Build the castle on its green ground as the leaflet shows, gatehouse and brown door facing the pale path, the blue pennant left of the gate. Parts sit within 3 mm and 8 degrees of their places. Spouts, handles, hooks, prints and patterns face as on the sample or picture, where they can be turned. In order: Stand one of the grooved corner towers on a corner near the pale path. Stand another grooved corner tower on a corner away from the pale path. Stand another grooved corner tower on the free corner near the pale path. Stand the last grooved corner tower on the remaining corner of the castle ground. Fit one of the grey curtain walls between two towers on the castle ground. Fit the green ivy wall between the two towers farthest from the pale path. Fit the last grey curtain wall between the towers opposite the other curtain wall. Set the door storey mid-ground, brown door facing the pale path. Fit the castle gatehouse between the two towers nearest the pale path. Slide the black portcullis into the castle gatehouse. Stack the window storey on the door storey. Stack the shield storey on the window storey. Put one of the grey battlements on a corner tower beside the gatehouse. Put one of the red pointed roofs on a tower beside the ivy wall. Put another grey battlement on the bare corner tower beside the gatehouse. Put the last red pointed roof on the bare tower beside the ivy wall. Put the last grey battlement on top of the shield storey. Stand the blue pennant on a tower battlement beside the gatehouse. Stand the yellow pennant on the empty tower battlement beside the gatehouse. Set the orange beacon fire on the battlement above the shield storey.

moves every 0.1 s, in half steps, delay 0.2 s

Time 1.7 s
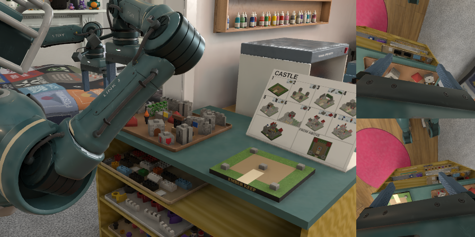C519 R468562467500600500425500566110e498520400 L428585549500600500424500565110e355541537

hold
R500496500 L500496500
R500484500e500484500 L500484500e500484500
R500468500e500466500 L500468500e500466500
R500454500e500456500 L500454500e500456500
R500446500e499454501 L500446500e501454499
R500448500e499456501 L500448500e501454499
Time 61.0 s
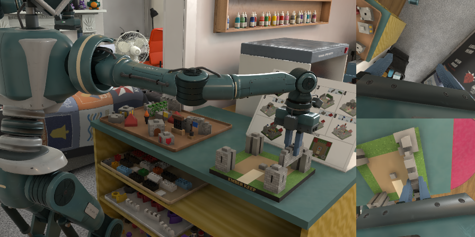C519 R584609480499600501573501431016e510556470 L375560652500600500407500537110e311516616

R500512500
R498510499
R500510500
R500510500
R499510502
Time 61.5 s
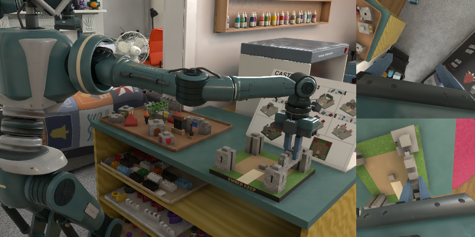C519 R584612480499600501572501431016e510557470 L375560652500600500407500537110e311516616

R500510500
R500512500
R500512500
R500510500
R500510500
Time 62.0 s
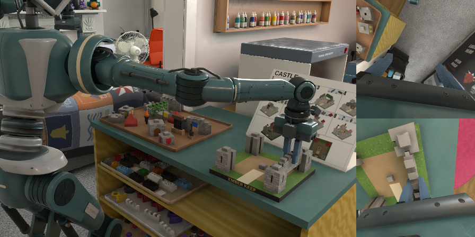C519 R584615480499600501573501431016e510557470 L375560652500600500407500537110e311516616

R500510500
R500510500
R500510500
R500512500
R500512500
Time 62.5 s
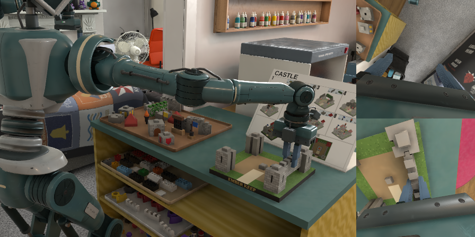C519 R584618480499600501573501431016e510557470 L375560652500600500407500537110e311516616

R500510500
R500510500
R500510500
R500508500
R500504500
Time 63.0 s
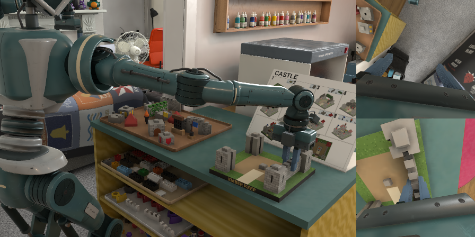C519 R584621480499600501573501431016e510557471 L375560652500600500407500537110e311516616

hold
hold
R500502500500500500510
R500502500500500500508
hold
hold
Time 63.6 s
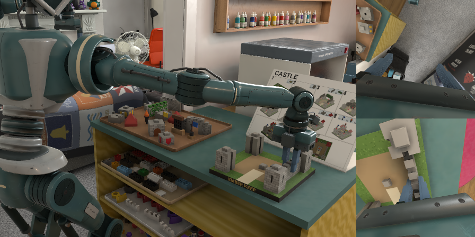C519 R584621480499600500573501431021e510557471 L375560652500600500407500537110e311516616

R500494500
R500484500
R498468503
R493448510
R481440526500500500503e487508481
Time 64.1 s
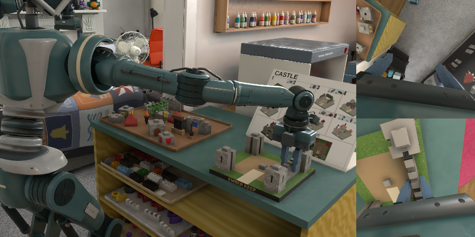C519 R584619480499600500573501431024e510557470 L375560652500600500407500537110e311516616

R464442550e481516474
R447456570
R438472583
R433486590
R432496594
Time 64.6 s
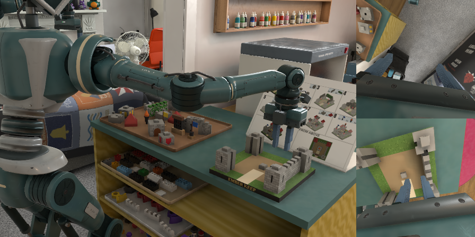C519 R575606492500600500573500431027e505559464 L375560652500600500407500537110e311516616

R432504591e498506499
R432506594502498501500e506508509
R432504594
R432504594
R431506593500500503500
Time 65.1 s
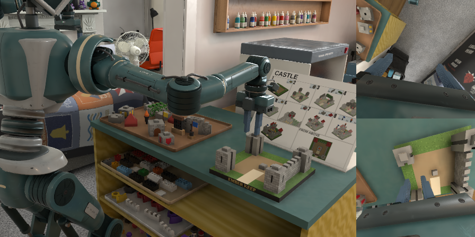C519 R558605516500600500573500432027e505560464 L375560652500600500407500537110e311516616

R432504591
R432504591
R433502593502498501500
R433502593
R432504591
